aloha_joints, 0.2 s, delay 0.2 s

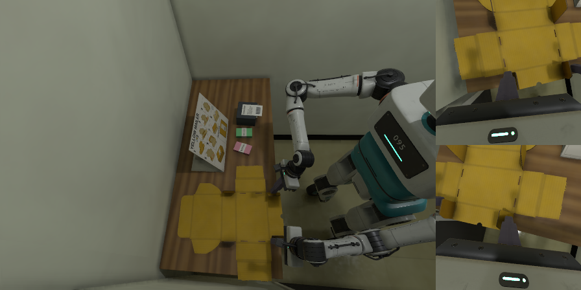R joints 75 24 -95 104 -127 73 -85, 486 -30 55, 37 12 -92, -12 -98 -17, 0. L joints 27 1 -1 97 16 -105 -5, 544 182 61, 30 -25 -92, -24 -95 18, 0. Torso joints 392. Base. Camera 686 261 1061, 2 -51 -86, -98 15 -11
[0.467, 0.025, -0.010, 1.694, 0.286, -1.839, -0.088, 0.00, 1.309, 0.425, -1.667, 1.820, -2.225, 1.277, -1.487, 0.00, 0.392, 0.000, 0.000, 0.000]

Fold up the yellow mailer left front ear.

[0.629, -0.037, -0.043, 1.413, 0.281, -1.720, -0.078, 0.00, 1.269, 0.457, -1.697, 1.994, -2.314, 1.322, -1.350, 0.00, 0.392, 0.000, 0.000, 0.000]
